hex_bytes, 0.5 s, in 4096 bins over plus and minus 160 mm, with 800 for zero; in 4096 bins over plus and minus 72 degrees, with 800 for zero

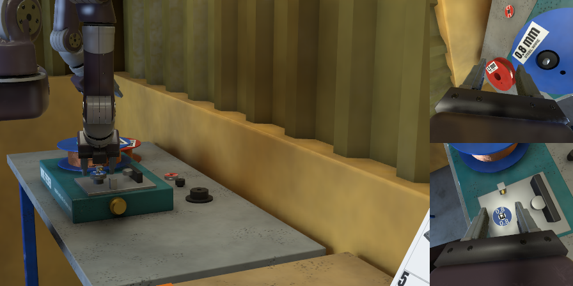R -286 421 1603, -14 77 63, 98 0 22, 54. L -294 295 1851, 39 79 47, -64 60 -48, 60. Base. Camera 527, 0 22 98, 100 0 0

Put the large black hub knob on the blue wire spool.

8CAA8944D7458028DC6BFC548069F86D98B66C25D1800800800
